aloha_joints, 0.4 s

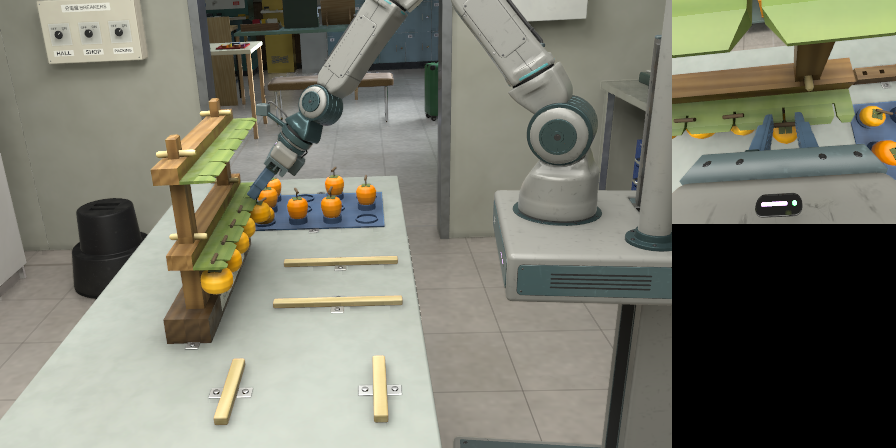R joints 17 31 18 114 25 -5 -36, 663 -4 158, 65 7 -76, 11 -99 0, 30. Torso joints 582. Base. Camera 280 1264 581, 16 -92 -36, -99 -15 -5
[0.298, 0.543, 0.315, 1.991, 0.428, -0.082, -0.634, 0.28, 0.582, 0.000, 0.000, 0.000]

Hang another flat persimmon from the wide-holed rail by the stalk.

[0.241, 0.574, 0.260, 1.923, 0.441, -0.051, -0.632, 0.27, 0.582, 0.000, 0.000, 0.000]
